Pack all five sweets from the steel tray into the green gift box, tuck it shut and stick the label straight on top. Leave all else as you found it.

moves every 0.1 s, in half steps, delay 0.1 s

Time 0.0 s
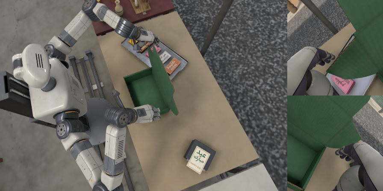C571 R492704293500600500594500535096t515488623i521606624m504606625r487607622l472604602e456696212 L496711391500600500406500465096t515512623i521394624m504394625r487393622l472396602e420690441

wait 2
Li501500500r500511501l500502501
Li502500500m501500500r500542494l502524507
Lm502500500r502564467l506554496
Li502500500r503552448l507562468
Lr502524454l504539454
Lr501504475l502512462
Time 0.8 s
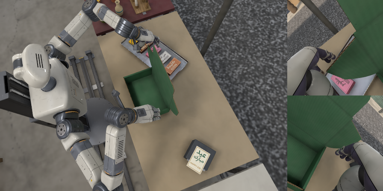C571 R492704293500600500594500535096t515488623i521606624m504606625r487607622l472604602e456696212 L496711391500600500406500465096t515512623i523395624m506394625r490460582l478458588e420690441

hold
Lr500500498
R499500503 L498500504r500500498l500500498
R499500510 L495500510 B500498498
R498500520500498500500 L491500520500498500500 B500495495
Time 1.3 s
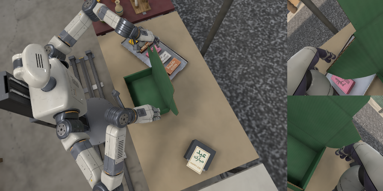C571 R492704293500600500594500535096t515488623i521606624m504606625r487607622l472604602e457696212 L496711391500600500406500465096t515512623i524395624m506394625r490460567l479461560e420690441

R498500527500496500500 L488500526500496500500 B500492492
R498500534500496500500 L484500534500496500500 B500490490
R496500543500496500500 L480500543500496500500 B500488488
R494500551500494500500 L475500551500494500500 B501487487
R495500555500494500500 L474500556500494500500 B501486486
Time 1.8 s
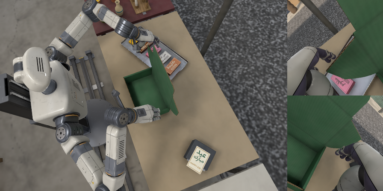C571 R492704293500600500594500534096t515488623i521606624m504606625r487607622l472604602e460693210 L496711391500600500406500466096t515512623i524395624m506394625r490460566l478461560e420692440

R496502557500494500500 L472500558500494500500 B500485485
R491502557500494500500 L471500559500494500500 B501484484
R490500559500492500500 L467500561500492500500 B502484484
R493500561500492500500e527478540 L472502560501492502500 B501484484
R493500556500494500500 L472502558501494502500 B501485485
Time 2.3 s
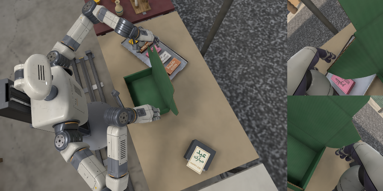C571 R492704293500600500594500535096t515488623i521606624m504606625r487607622l472604602e465689208 L496711391500600500406500465096t515512623i524395624m506394625r490460566l478461560e419694439

R490498551502494499500 L471498551500494500500 B502486485
R492500548500494500500 L473498548 B502487487
R495500541 L479500542500496500500 B501489489
R495500534500496500500 L484500534500496500500 B501491491
R494498525 L485500526 B501493493
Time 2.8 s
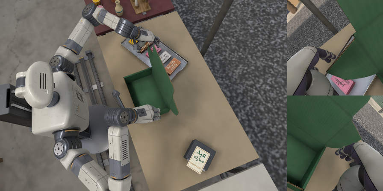C571 R492704292500600499594500534096t515488623i521606624m504606625r487607622l472604602e468685206 L496711391500600500406500465096t515512623i524395624m506394625r490460566l478461560e418696436

R497500518 L492500517 B501495495
L495502508
hold
L498500501
hold
